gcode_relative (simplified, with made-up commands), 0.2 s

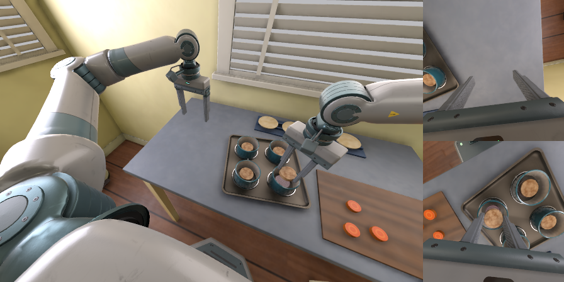R 460 -83 89, 0 0 -100, 48 88 0, 49. L 544 329 127, 0 0 -100, 0 100 0, 103. Base. Camera 127 37 502, 61 31 -73, 45 -89 0

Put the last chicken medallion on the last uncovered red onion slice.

T1 G91 G1 X0.1 Y-0.8 Z-0.4 A0.0 B0.0 C0.0 S47.3
